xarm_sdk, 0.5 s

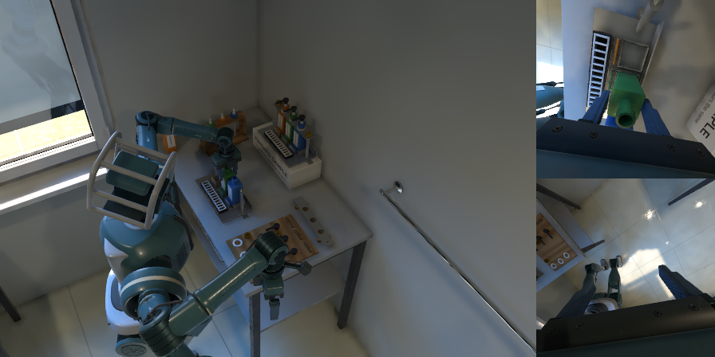R 362 -316 472, 0 0 -100, 0 -100 0, 110. L 323 487 118, 0 0 -100, 94 35 0, 55. Base. Camera 230 -1006 1640, 12 68 -72, 99 -16 1
right.set_servo_cartesian([361.7, -316.5, 472.2, -180.0, 0.0, 0.0])
right.set_gripper_position(850)
left.set_servo_cartesian([322.6, 487.0, 117.7, 179.9, 0.0, 110.7])
left.set_gripper_position(427)
base.move(0.0, 0.0, 0.0)

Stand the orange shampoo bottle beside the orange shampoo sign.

left.set_servo_cartesian([307.5, 508.1, 176.9, 179.9, 0.1, 116.2])
